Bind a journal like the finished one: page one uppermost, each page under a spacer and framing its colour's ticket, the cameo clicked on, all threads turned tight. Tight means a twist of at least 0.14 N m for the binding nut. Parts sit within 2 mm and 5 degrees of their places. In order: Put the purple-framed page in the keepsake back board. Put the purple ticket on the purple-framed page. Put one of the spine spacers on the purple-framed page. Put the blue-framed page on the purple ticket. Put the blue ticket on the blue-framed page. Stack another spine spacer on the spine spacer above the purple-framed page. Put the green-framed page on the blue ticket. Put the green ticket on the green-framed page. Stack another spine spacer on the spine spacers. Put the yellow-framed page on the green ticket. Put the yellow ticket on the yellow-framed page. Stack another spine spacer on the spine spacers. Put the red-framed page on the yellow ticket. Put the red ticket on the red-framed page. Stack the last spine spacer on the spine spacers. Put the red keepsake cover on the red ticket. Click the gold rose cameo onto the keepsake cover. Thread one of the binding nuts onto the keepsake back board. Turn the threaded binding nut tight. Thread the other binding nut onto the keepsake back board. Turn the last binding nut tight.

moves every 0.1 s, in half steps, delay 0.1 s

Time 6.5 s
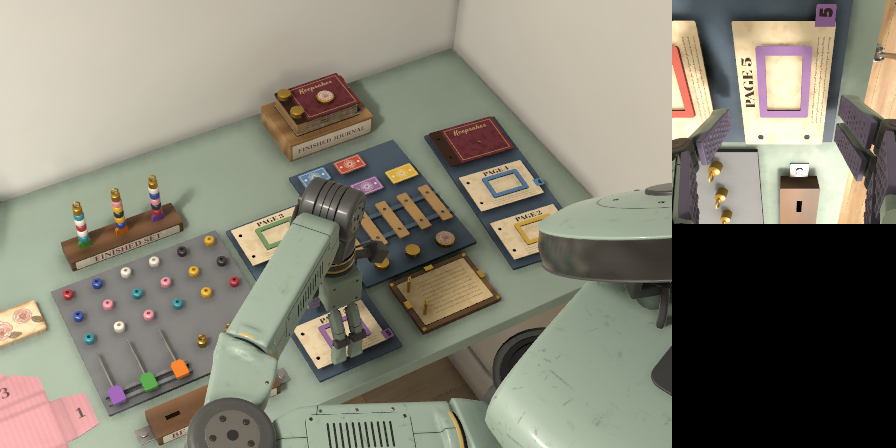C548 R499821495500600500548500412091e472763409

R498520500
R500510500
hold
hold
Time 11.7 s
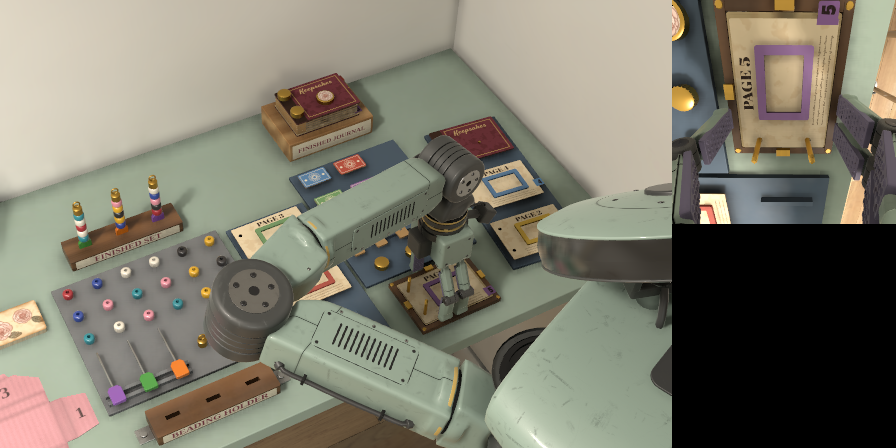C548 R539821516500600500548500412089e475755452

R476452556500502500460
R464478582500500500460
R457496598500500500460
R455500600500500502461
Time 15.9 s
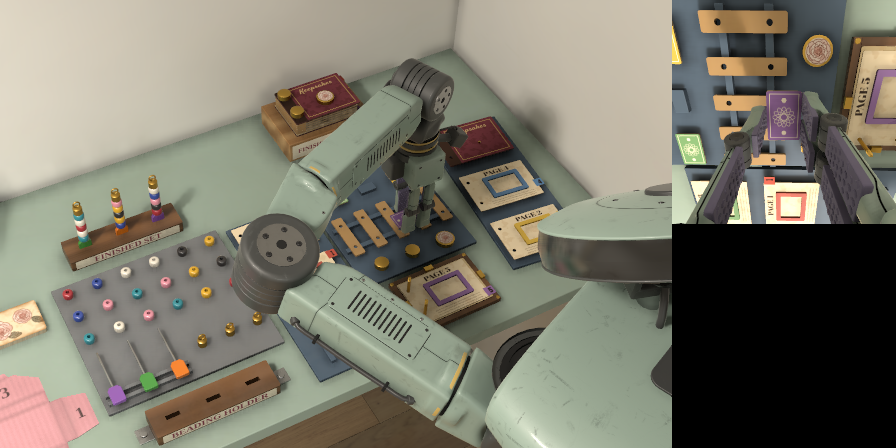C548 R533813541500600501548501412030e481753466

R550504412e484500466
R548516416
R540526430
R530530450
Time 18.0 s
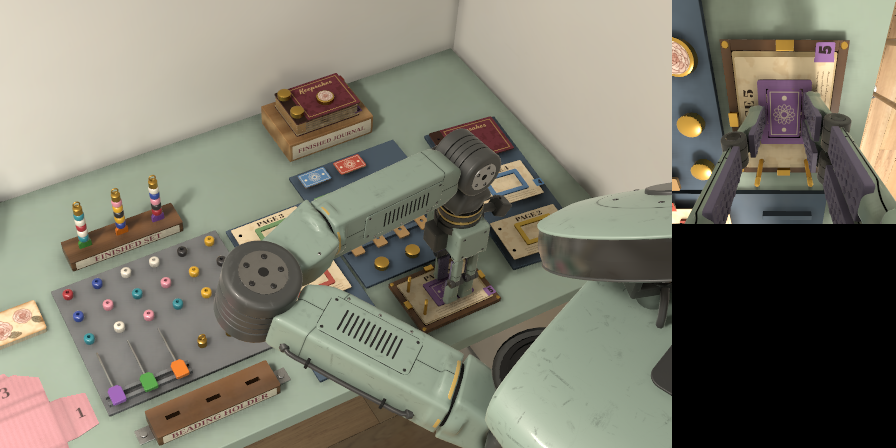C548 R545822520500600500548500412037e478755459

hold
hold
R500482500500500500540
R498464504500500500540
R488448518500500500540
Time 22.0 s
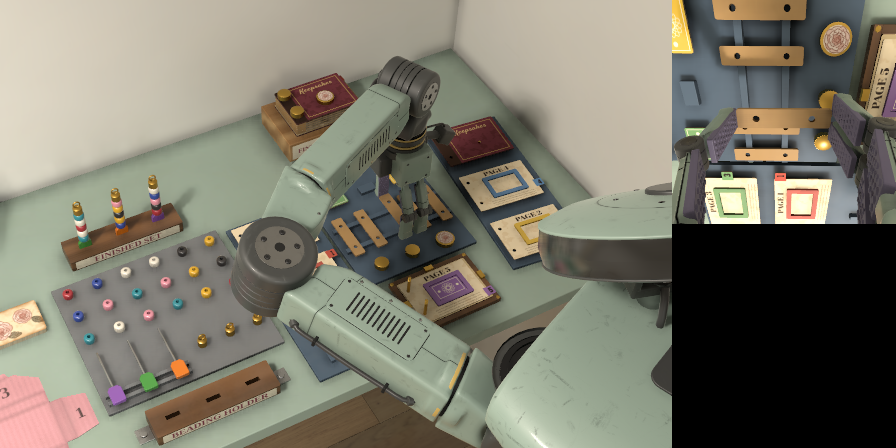C548 R526813546500600501548501412081e481754466

R521502392
R521504396
R521508408
R514510432
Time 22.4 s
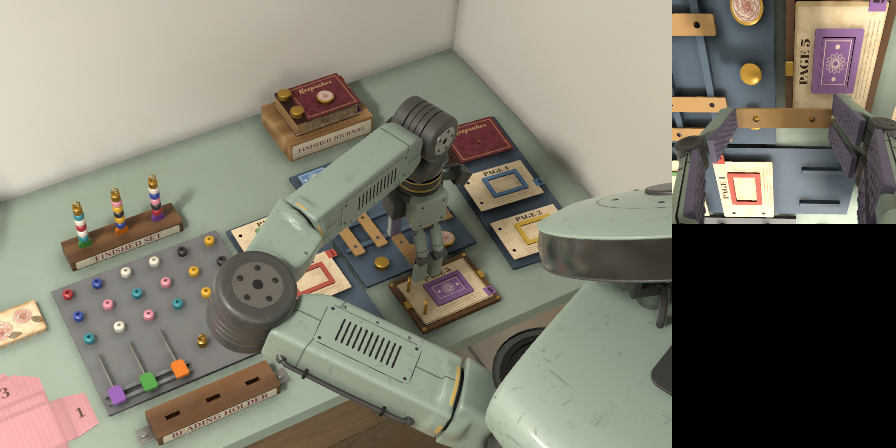C548 R530813524500600501548501412081e476752451

R510512452
R504506476
Re498508498
R500500500
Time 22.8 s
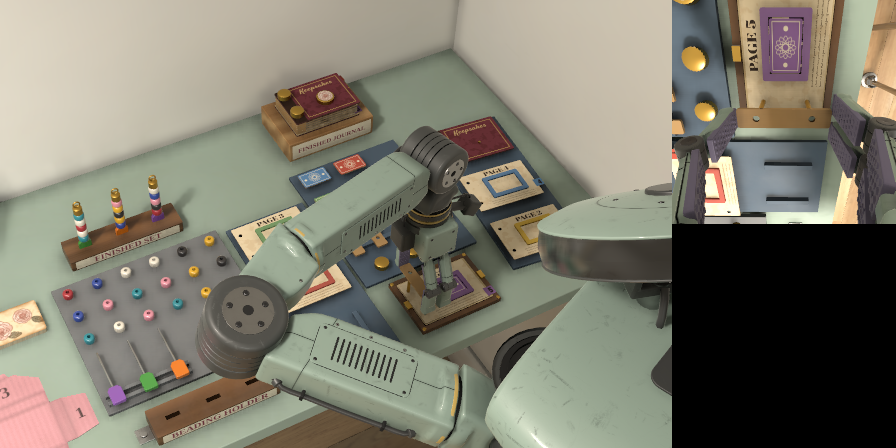C548 R532814513500600500548500412081e474753444

hold
hold
R500504502
R500508502
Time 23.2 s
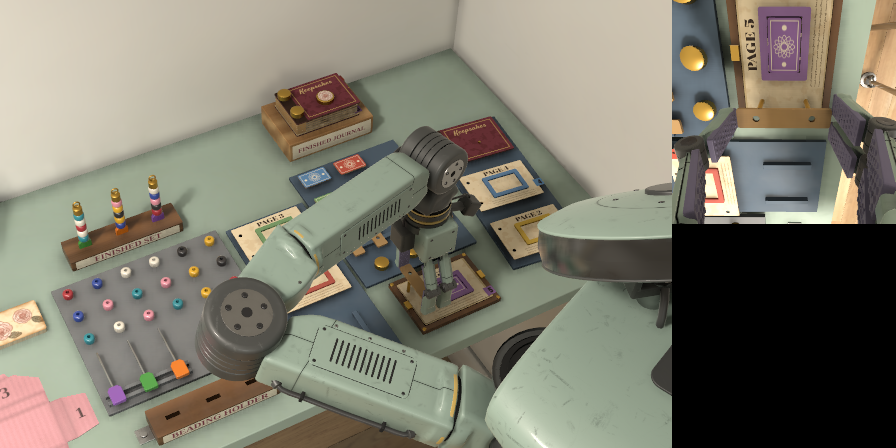C548 R532814513500600500548500412081e474753444

R500512500
R500516500
R500520500
R500524500
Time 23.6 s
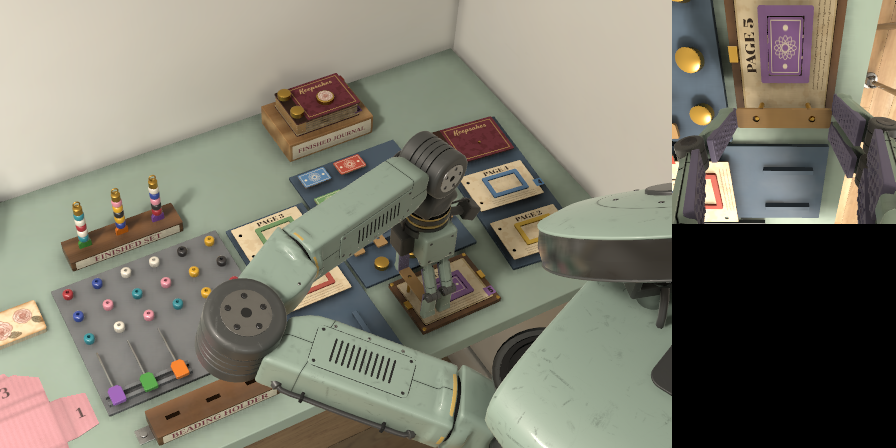C548 R532817513500600500548500412081e473754444

R500526500
R500528500
R502522498
R500514500
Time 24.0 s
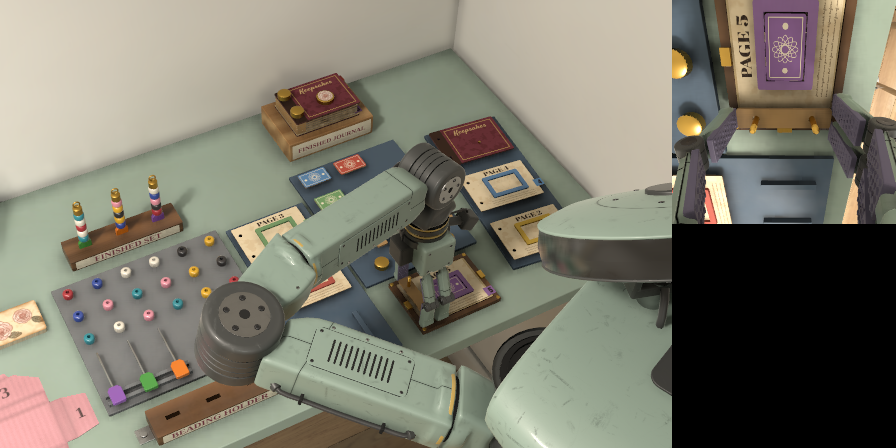C548 R532823513500600500548500412081e473757445

R500508500
hold
R500500500
hold
R500498500500500500510
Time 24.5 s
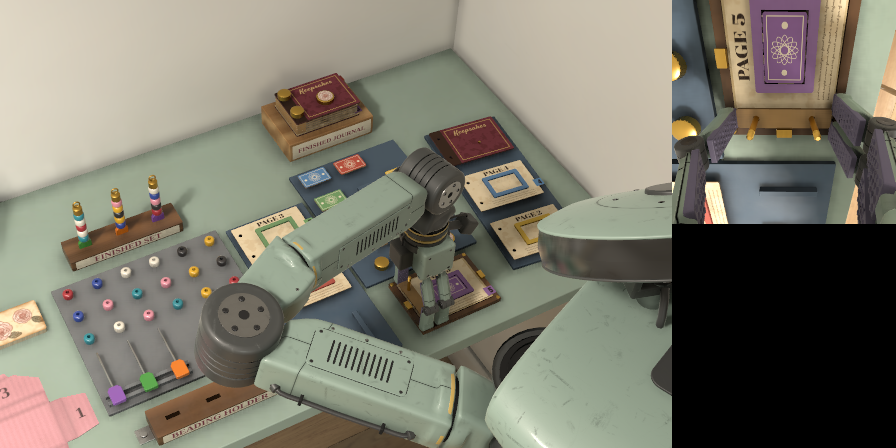C548 R532824513500600500548500412081e473758445

R500500500500500500507
hold
hold
hold
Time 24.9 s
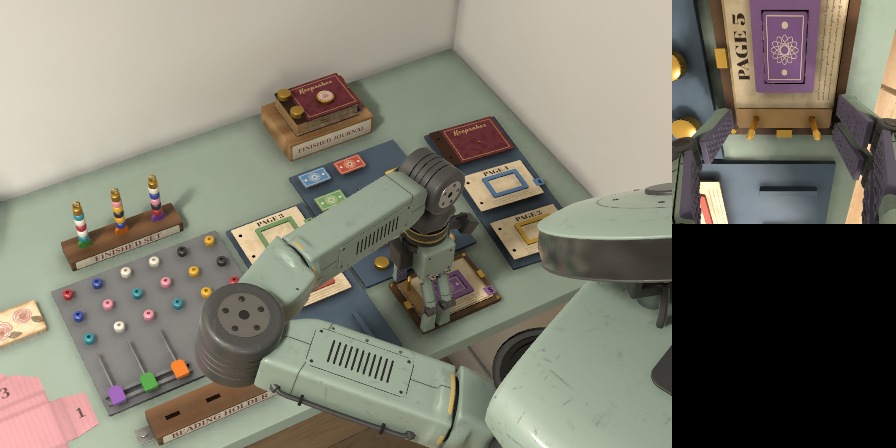C548 R532824513500600500548500412088e473758445

hold
R500484500500500500503
R500466502
R506448512500502500500
R516444528
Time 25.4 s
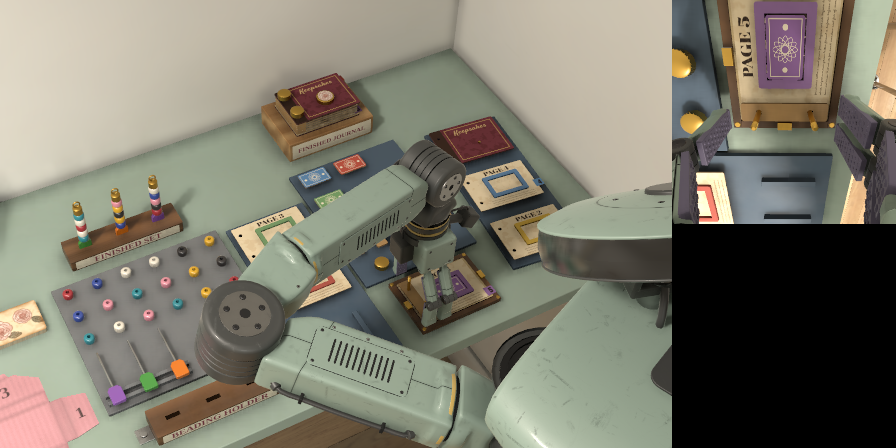C548 R532820513500600500548500412091e473756445

R532458554500504500500
R542482576500504502500
R548498586500504500500
R551500590500504500500
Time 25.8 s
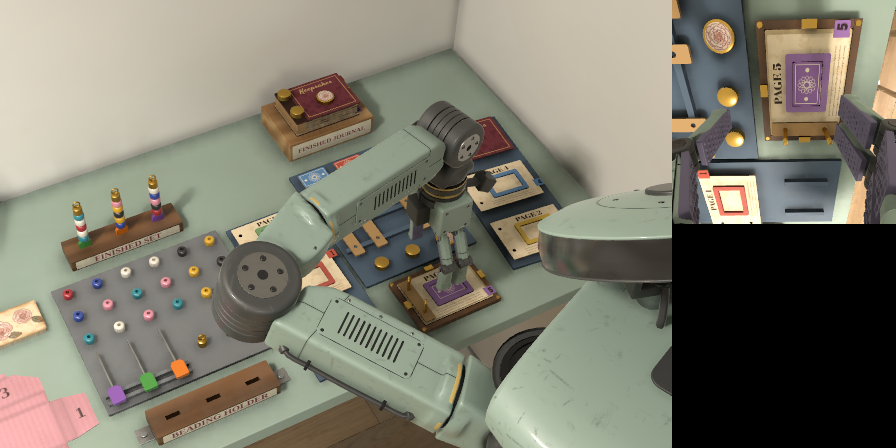C548 R541813528500600500545500411091e480751461

R550500588500504500500
R551500592502506500500
R549500592
R549500590502504500500
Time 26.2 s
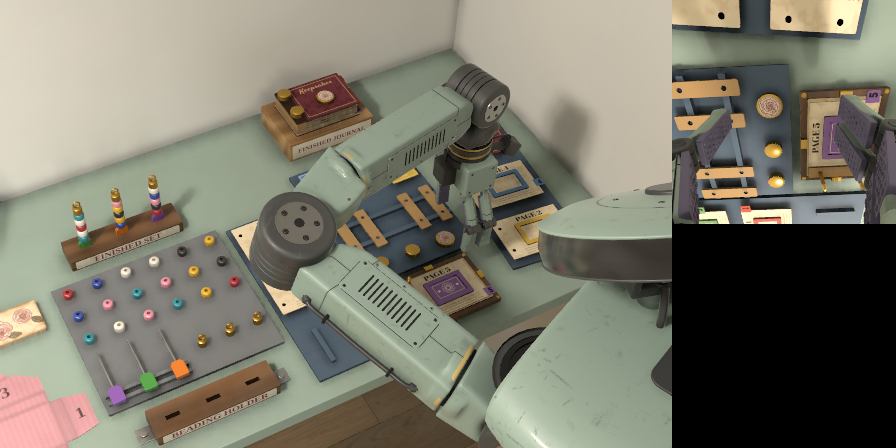C548 R551812546500600499542499409091e490752480

R549500592502504500500
R549504590502504500500
R546516582502504500500
R540528570502504500500
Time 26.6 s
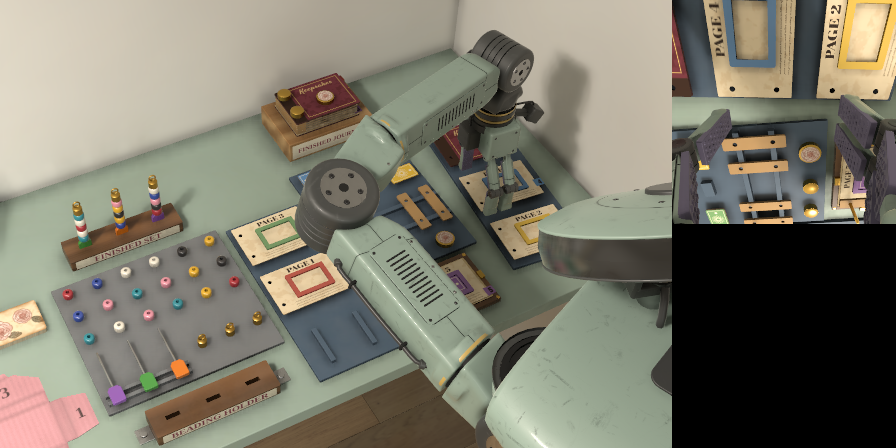C548 R562813564500600499539499408091e504754495

R526530550502504500500
R514526530
R504516512
hold
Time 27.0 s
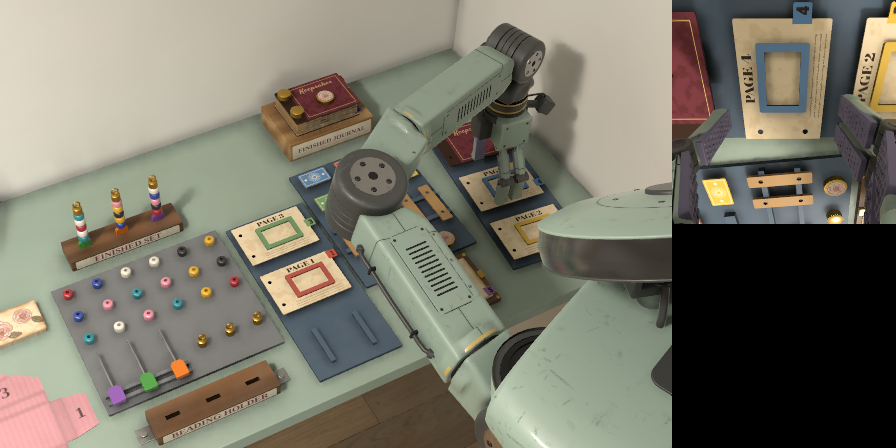C548 R565818572500600499538499407091e510757500

hold
hold
R500514500
R500528500
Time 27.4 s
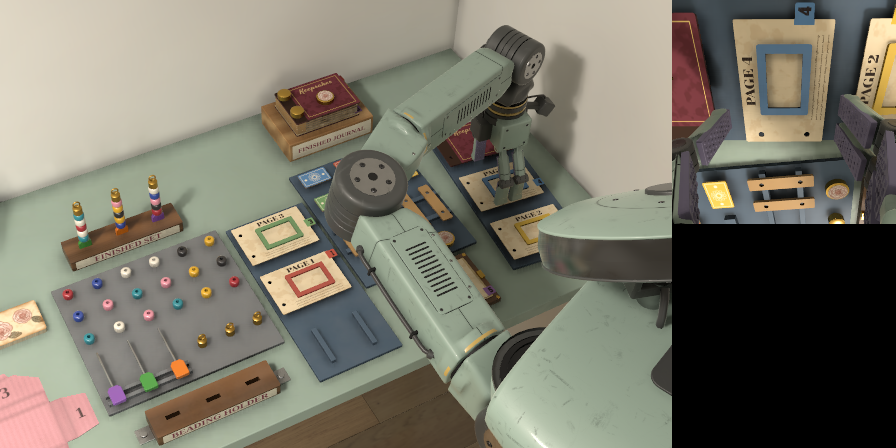C548 R565819572500600500538500407091e510758500

R500530500500498500500
R500520500
R500510500
hold
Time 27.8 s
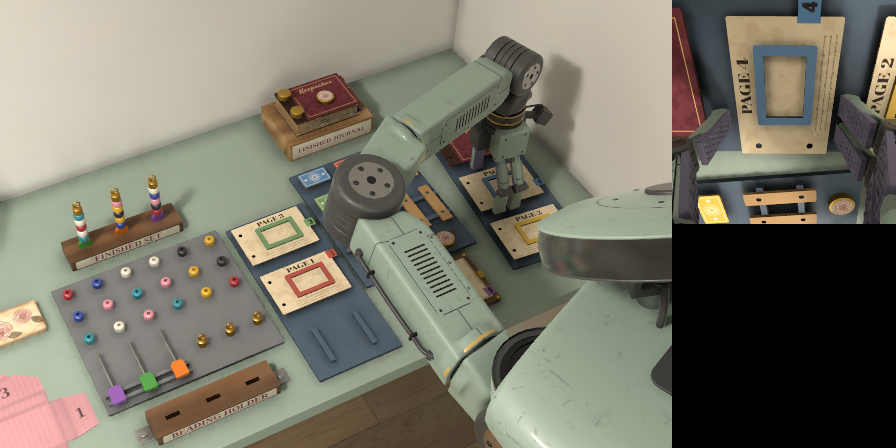C548 R565824572500600500539500408091e510760500

hold
R500500500500500500486
hold
hold
hold
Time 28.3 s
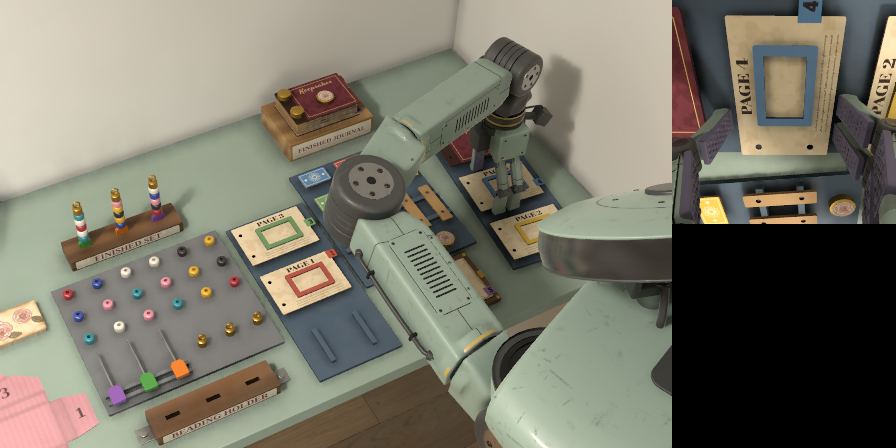C548 R565824572500600500539500408082e510760500

hold
hold
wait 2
R500484500
R498466496
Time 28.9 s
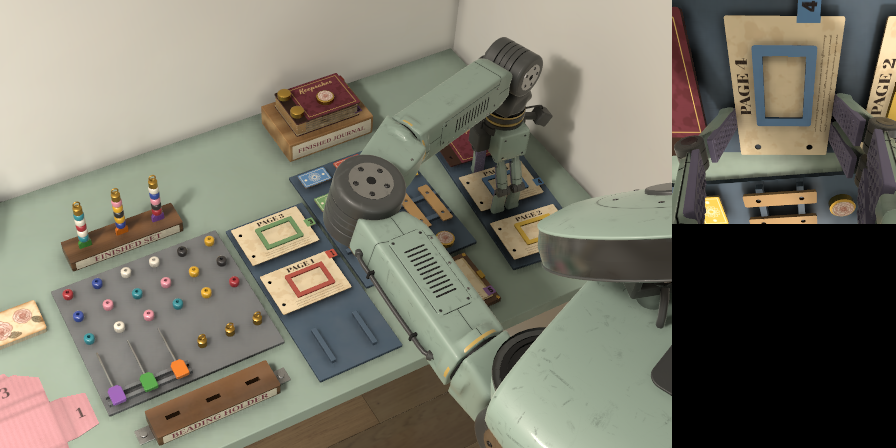C548 R565824572500600500539500408081e510760500

R492446484
R484442466500498500500
R470458442500496500500
R460482418500494500500
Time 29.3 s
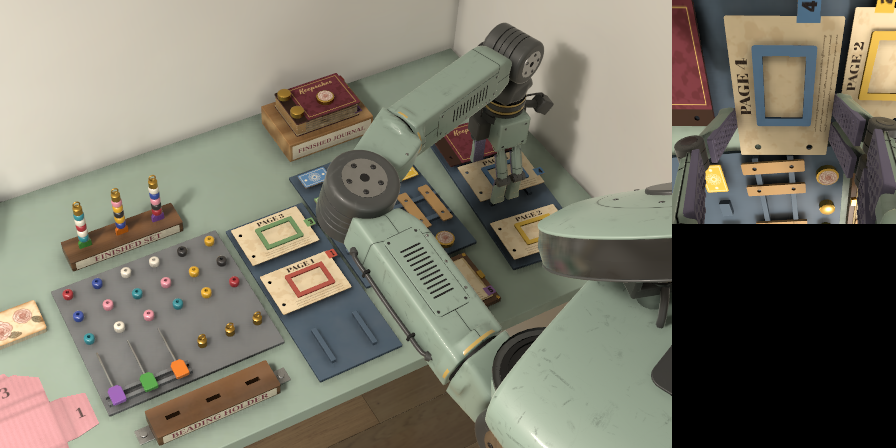C548 R563813567500600501540501408081e507755497

R457498408
R455500404498496500500
R455500404498494500500
R455500402498494500500e440500420
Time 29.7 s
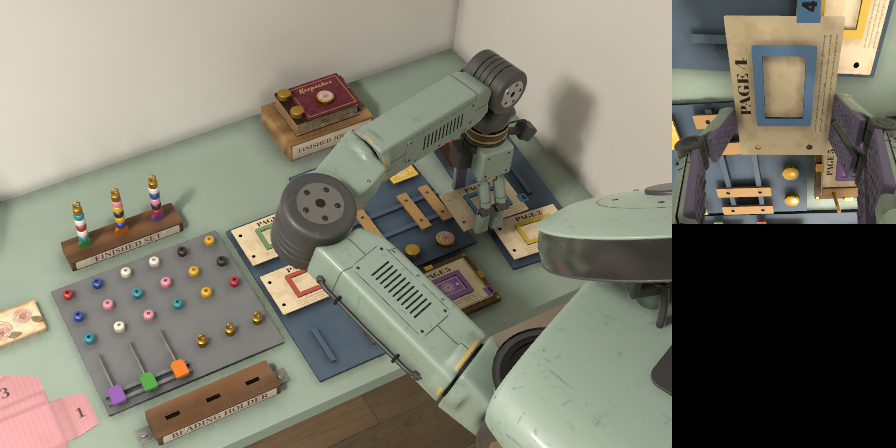C548 R554812548500600501542501409081e494752484

R455502402498496500500e444502416
R455502404496496500500
R457504410496496500500
R460508418498496500500
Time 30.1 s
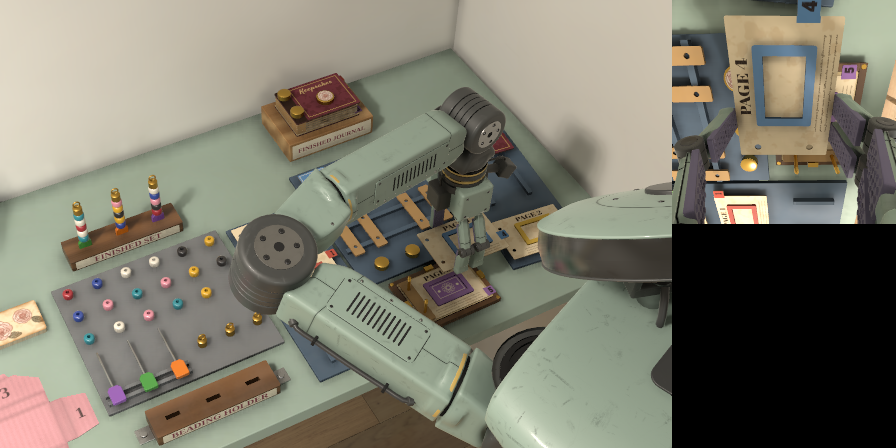C548 R544812528499600501546501411081e482751466

R470510438
R480510460498498500500
R492506482498498500500
hold
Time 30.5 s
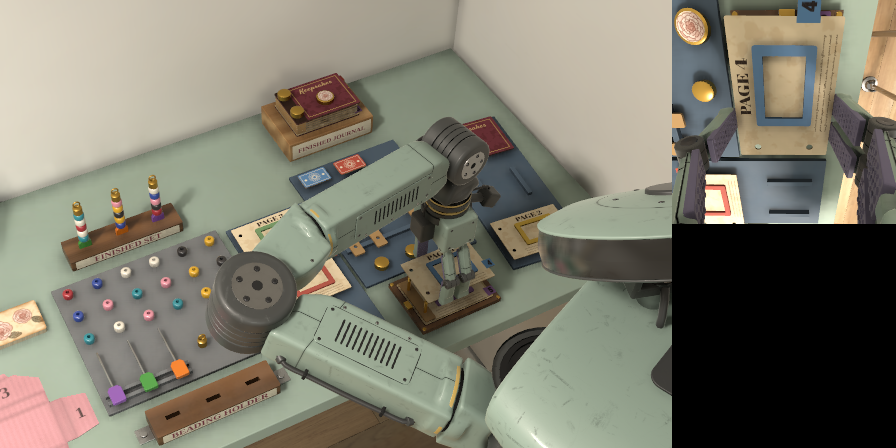C548 R539814517500600500548501412081e476752451

R500500500
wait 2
R500504500
R500508500
R500512500
